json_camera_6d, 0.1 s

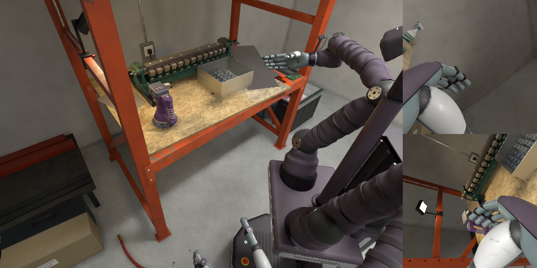R 334 -339 1015, -93 17 -33, -37 -25 89, 114, tips 15 -24 137, 21 109 141, 4 109 141, -13 110 136, -28 111 118. L 48 229 497, -60 -60 52, 79 -35 51, 114, tips 15 24 137, 21 -109 141, 4 -109 141, -13 -110 136, -28 -111 118. Camera 922, -1 -73 -68
{"right": {"position": [0.334, -0.339, 1.015], "rotation": [-0.069, -0.952, -0.299, -0.367, -0.255, 0.895], "gripper": 0.114, "thumb": [0.015, -0.024, 0.137], "index": [0.021, 0.109, 0.141], "middle": [0.004, 0.109, 0.141], "ring": [-0.013, 0.110, 0.136], "little": [-0.028, 0.111, 0.118]}, "left": {"position": [0.048, 0.229, 0.497], "rotation": [0.124, -0.722, -0.681, 0.787, -0.346, 0.511], "gripper": 0.114, "thumb": [0.015, 0.024, 0.137], "index": [0.021, -0.109, 0.141], "middle": [0.004, -0.109, 0.141], "ring": [-0.013, -0.110, 0.136], "little": [-0.028, -0.111, 0.118]}}

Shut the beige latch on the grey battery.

{"right": {"position": [0.328, -0.354, 1.034], "rotation": [-0.068, -0.948, -0.311, -0.372, -0.265, 0.889], "gripper": 0.114, "thumb": [0.015, -0.024, 0.137], "index": [0.021, 0.109, 0.141], "middle": [0.004, 0.109, 0.141], "ring": [-0.013, 0.110, 0.136], "little": [-0.028, 0.111, 0.118]}, "left": {"position": [0.049, 0.229, 0.497], "rotation": [0.124, -0.722, -0.680, 0.787, -0.346, 0.511], "gripper": 0.114, "thumb": [0.015, 0.024, 0.137], "index": [0.021, -0.109, 0.141], "middle": [0.004, -0.109, 0.141], "ring": [-0.013, -0.110, 0.136], "little": [-0.028, -0.111, 0.118]}}
